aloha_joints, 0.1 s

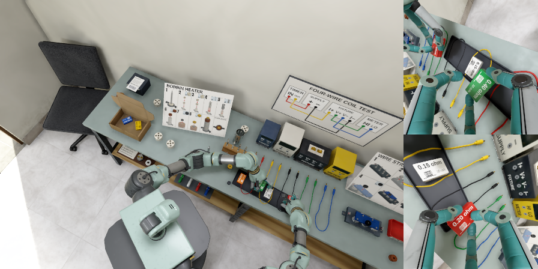R joints 93 34 -120 71 113 -31 63, 707 -200 93, 49 36 -79, 83 -46 31, 24, tips 0 -26 146, 8 4 140, -21 15 146. L joints 55 8 -44 76 83 -91 66, 626 -57 97, 26 -56 -79, -95 -1 -31, 56, tips 0 41 146, 22 -13 143, -35 -23 147. Torso joints 371. Base. Camera 74 -148 1442, 28 36 -89, 84 -54 5
[0.961, 0.132, -0.775, 1.318, 1.441, -1.582, 1.158, 0.39, 0.000, 0.041, 0.146, 0.022, -0.013, 0.143, -0.035, -0.023, 0.147, 1.624, 0.597, -2.088, 1.244, 1.980, -0.540, 1.093, 0.17, 0.000, -0.026, 0.146, 0.008, 0.004, 0.140, -0.021, 0.015, 0.146, 0.371, 0.000, 0.000, 0.000]

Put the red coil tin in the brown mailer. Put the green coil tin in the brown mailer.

[0.937, 0.215, -0.778, 1.514, 1.482, -1.665, 1.320, 0.32, 0.000, 0.036, 0.145, 0.030, -0.018, 0.145, -0.032, -0.015, 0.146, 1.679, 0.674, -2.080, 1.389, 1.974, -0.575, 1.068, 0.07, 0.000, -0.014, 0.141, 0.009, 0.005, 0.141, -0.011, -0.001, 0.139, 0.371, 0.000, 0.000, 0.000]
